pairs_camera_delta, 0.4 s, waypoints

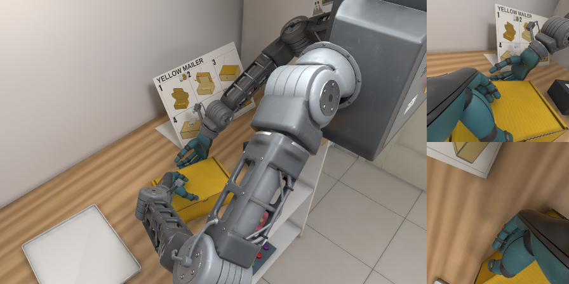R -117 70 1188, -78 60 -20, 20 54 82, 20, tips 15 29 124, 21 65 126, 4 64 125, -13 65 121. L -76 144 1066, 63 30 72, 49 56 -67, 63, tips 14 -6 124, 21 -84 125, 4 -85 125, -10 -90 121. Base. Camera 1794, -1 -74 -68

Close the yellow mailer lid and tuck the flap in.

R: position x=-15 y=-37 z=+0 rotation rx=-0.5 ry=-0.2 rz=+0.2 grip=+1 thumb thumb_x=+0 thumb_y=-1 thumb_z=+0 index index_x=+0 index_y=+1 index_z=+0 ring ring_x=+0 ring_y=+0 ring_z=+1 | L: position x=+3 y=-4 z=-6 rotation rx=-3.8 ry=+1.6 rz=-1.7 grip=-1 thumb thumb_x=+0 thumb_y=+0 thumb_z=+0 index index_x=+0 index_y=+0 index_z=+0 middle middle_x=+0 middle_y=+0 middle_z=+0 ring ring_x=-3 ring_y=+3 ring_z=+1 | base forward=-1 left=+0 turn_left=+0.0
